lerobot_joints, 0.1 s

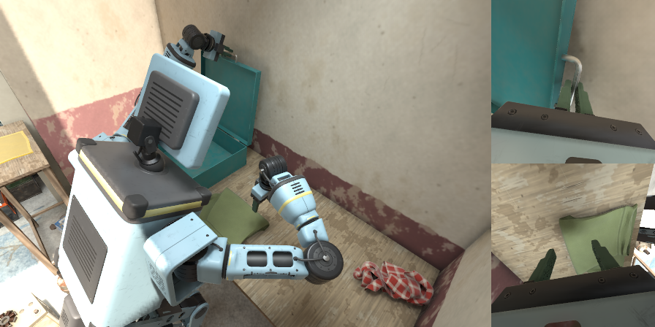R joints 115 50 -70 123 -82 97 -16, 423 -186 159, 1 14 -99, -100 2 -1, 69. L joints 133 32 -46 65 49 -83 109, 723 331 516, 88 0 -47, 47 -1 88, 10. Torso joints 365. Base. Camera -77 -587 924, 53 53 -66, 72 -70 2
{"right_j1.pos": 114.6, "right_j2.pos": 50.4, "right_j3.pos": -70.4, "right_j4.pos": 123.2, "right_j5.pos": -82.5, "right_j6.pos": 96.7, "right_j7.pos": -15.7, "right_grip.pos": 62, "left_j1.pos": 133.0, "left_j2.pos": 32.1, "left_j3.pos": -46.1, "left_j4.pos": 65.3, "left_j5.pos": 48.9, "left_j6.pos": -83.4, "left_j7.pos": 109.0, "left_grip.pos": 9, "t1.pos": 365.0, "forward.pos": 0.0, "left.pos": 0.0, "turn_left.pos": 0.0}

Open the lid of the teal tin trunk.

{"right_j1.pos": 114.7, "right_j2.pos": 50.4, "right_j3.pos": -70.4, "right_j4.pos": 123.2, "right_j5.pos": -82.5, "right_j6.pos": 96.7, "right_j7.pos": -15.7, "right_grip.pos": 62, "left_j1.pos": 133.3, "left_j2.pos": 30.7, "left_j3.pos": -46.2, "left_j4.pos": 61.9, "left_j5.pos": 48.3, "left_j6.pos": -81.7, "left_j7.pos": 107.9, "left_grip.pos": 0, "t1.pos": 365.0, "forward.pos": -0.1, "left.pos": 0.1, "turn_left.pos": 0.0}
